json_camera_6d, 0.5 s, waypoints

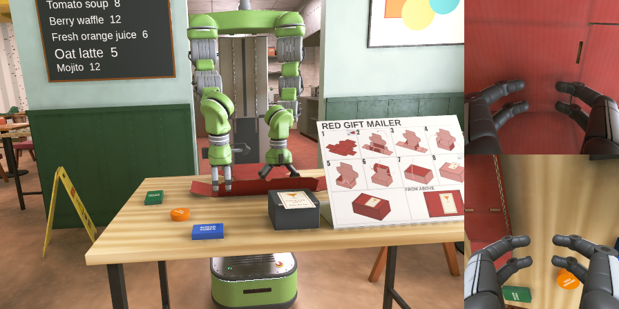R -32 104 931, 4 92 38, 7 38 -92, 31, tips 19 -23 130, 18 23 131, -18 23 131, -18 -23 131. L 170 120 1086, 4 97 23, 100 -6 6, 44, tips 18 27 130, 18 -33 133, -18 -28 131, -18 30 132. Base. Camera 368, -4 -98 -22
{"right": {"position": [-0.032, 0.104, 0.931], "rotation": [0.997, -0.060, 0.048, 0.068, 0.375, -0.924], "gripper": 0.031, "thumb": [0.019, -0.023, 0.130], "index": [0.018, 0.023, 0.131], "middle": [-0.018, 0.023, 0.131], "ring": [-0.018, -0.023, 0.131]}, "left": {"position": [0.170, 0.120, 1.086], "rotation": [-0.068, -0.222, 0.973, 0.997, -0.058, 0.056], "gripper": 0.044, "thumb": [0.018, 0.027, 0.130], "index": [0.018, -0.033, 0.133], "middle": [-0.018, -0.028, 0.131], "ring": [-0.018, 0.030, 0.132]}, "base": [0.000, 0.000, 0.000]}

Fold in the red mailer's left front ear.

{"right": {"position": [-0.045, 0.132, 0.960], "rotation": [0.997, -0.055, 0.049, 0.064, 0.328, -0.943], "gripper": 0.036, "thumb": [0.019, -0.026, 0.130], "index": [0.018, 0.026, 0.131], "middle": [-0.018, 0.026, 0.131], "ring": [-0.018, -0.026, 0.131]}, "left": {"position": [0.170, 0.142, 1.079], "rotation": [-0.068, -0.214, 0.975, 0.997, -0.056, 0.057], "gripper": 0.039, "thumb": [0.018, 0.028, 0.130], "index": [0.018, -0.027, 0.130], "middle": [-0.018, -0.026, 0.130], "ring": [-0.018, 0.026, 0.130]}, "base": [0.000, 0.000, 0.000]}
